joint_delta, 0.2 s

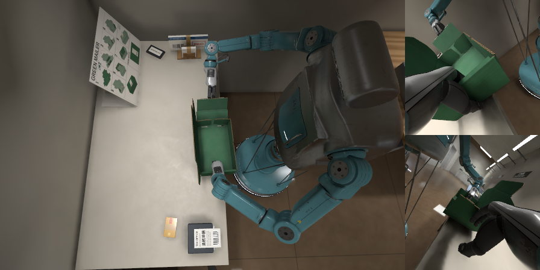R joints 26 40 -23 77 102 -79 -82, 426 -233 93, -3 36 -93, 11 93 36, 57, tips 15 11 124, 21 83 126, 4 83 125. L joints 32 37 -50 88 75 -59 -57, 410 156 15, 1 1 -100, -13 99 1, 14, tips 14 -28 125, 20 -54 123, 5 -60 123. Torso joints 384. Base. Camera 520 364 1218, -3 -32 -95, -100 2 3

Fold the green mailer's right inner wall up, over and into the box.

R515455489472508486458496t500503500i500497500m500499500 L496491495479499509485486t502484496i501499500m500498501 B500500500
